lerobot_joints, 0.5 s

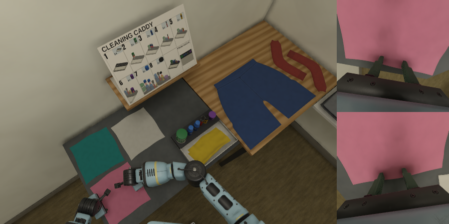R joints 97 4 -93 63 75 -78 -29, 550 -4 14, 0 0 -100, 100 -2 0, 49. L joints 98 34 -93 80 77 -75 -43, 556 215 14, 0 0 -100, -100 2 0, 50. Torso joints 417. Base. Camera 369 -86 1210, 32 -24 -92, -60 -80 0
{"right_j1.pos": 97.2, "right_j2.pos": 4.5, "right_j3.pos": -92.8, "right_j4.pos": 62.7, "right_j5.pos": 75.5, "right_j6.pos": -78.2, "right_j7.pos": -28.9, "right_grip.pos": 45, "left_j1.pos": 97.7, "left_j2.pos": 34.4, "left_j3.pos": -92.9, "left_j4.pos": 80.4, "left_j5.pos": 77.3, "left_j6.pos": -74.8, "left_j7.pos": -42.8, "left_grip.pos": 46, "t1.pos": 416.7, "forward.pos": 0.0, "left.pos": 0.0, "turn_left.pos": 0.0}

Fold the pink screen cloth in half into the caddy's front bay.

{"right_j1.pos": 97.0, "right_j2.pos": 4.4, "right_j3.pos": -93.0, "right_j4.pos": 62.6, "right_j5.pos": 75.2, "right_j6.pos": -77.9, "right_j7.pos": -28.9, "right_grip.pos": 39, "left_j1.pos": 97.4, "left_j2.pos": 33.9, "left_j3.pos": -92.9, "left_j4.pos": 79.3, "left_j5.pos": 77.8, "left_j6.pos": -74.8, "left_j7.pos": -43.6, "left_grip.pos": 39, "t1.pos": 416.4, "forward.pos": 0.0, "left.pos": -0.2, "turn_left.pos": 0.0}
